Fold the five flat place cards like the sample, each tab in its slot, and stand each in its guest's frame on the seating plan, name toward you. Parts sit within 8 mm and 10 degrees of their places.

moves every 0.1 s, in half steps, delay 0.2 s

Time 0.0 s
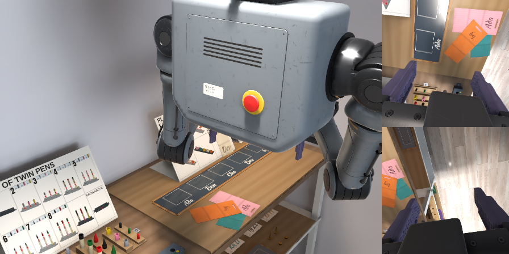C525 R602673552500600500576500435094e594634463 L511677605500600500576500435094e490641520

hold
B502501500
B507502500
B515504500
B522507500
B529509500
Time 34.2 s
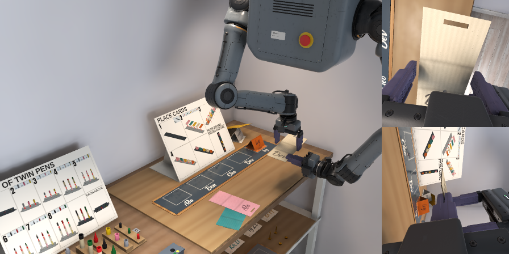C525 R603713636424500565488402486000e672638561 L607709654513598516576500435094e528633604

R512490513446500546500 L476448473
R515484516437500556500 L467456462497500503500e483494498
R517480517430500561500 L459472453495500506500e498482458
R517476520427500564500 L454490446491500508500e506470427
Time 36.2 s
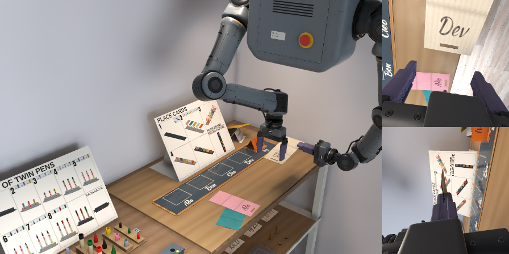C525 R619709655424500565508599509000e668638571 L583706626500600500576500435094e516620589

hold
R501500499499500501500 L501500499
hold
hold
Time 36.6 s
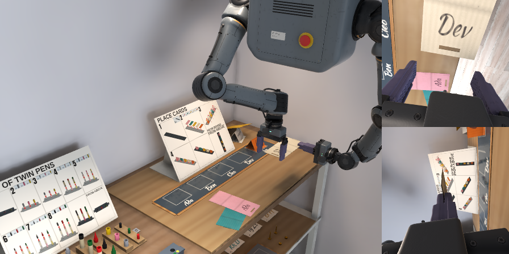C525 R619709656424500565501600500000e668638572 L583706626500600500576500435094e516620589

hold
R495496493
R488492487499500501500
R486490482
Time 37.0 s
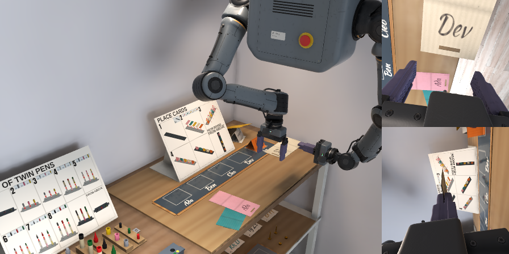C525 R619708656424500565500600500000e668638573 L583706626500600500576500435094e516620589

R488490487499500501500
R494492489
R495494493 L500500500500500500491
R497498497
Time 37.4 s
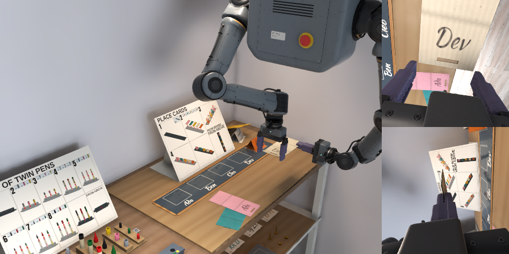C525 R617707653424500565499600499000e668639566 L583706626500600500576500435094e516620589

hold
R500500500
L500500500500500500493
hold
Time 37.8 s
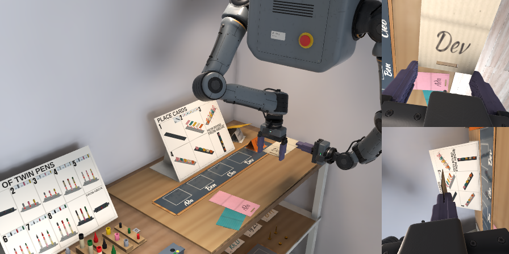C525 R616706652424500565499600499000e668639564 L583706626500600500576500435089e516620589

hold
R500496500505500494500
R500490500513500488500
R500484500527500476500 L500500500
R499476499542500465500
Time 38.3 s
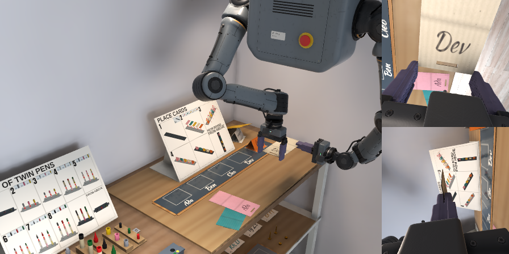C525 R616705652424500565501600501000e668639563 L583706626500600500576500435089e516620589

R497470495558500450500
R494464492570500439500
R489464488576500433500
R486468485578500433500
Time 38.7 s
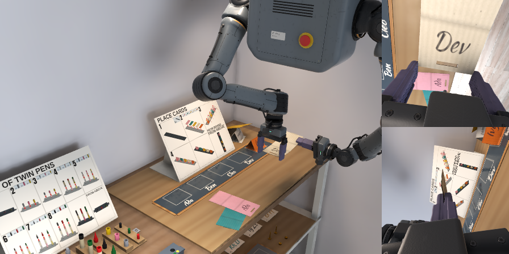C525 R616701651424500565527591531000e671638557 L583706626500600500576500435089e516620589

R483472480578500433500
R482476478578500433500
R479480476580500432500
R479486476580500432500
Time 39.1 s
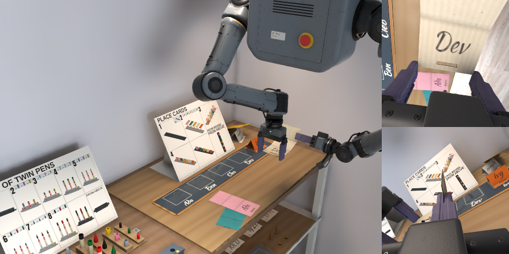C525 R613694648424500565558545568000e677636548 L583706626500600500576500435089e516620589

R477490474578500433500
R476494473578500433500
R476498473577500432500
R476502473578500430500
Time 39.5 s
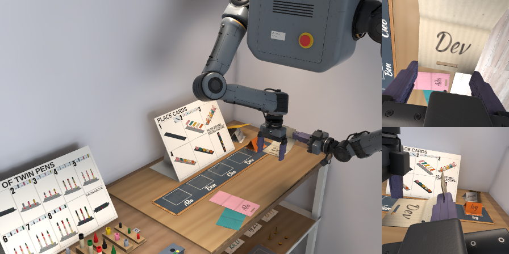C525 R608690642424500565559458569000e682633544 L583707626500600500576500435089e516620590

R477506474580498432500
R477508474578498433500
R477510474577500432500
R477514474577500432500e508498518
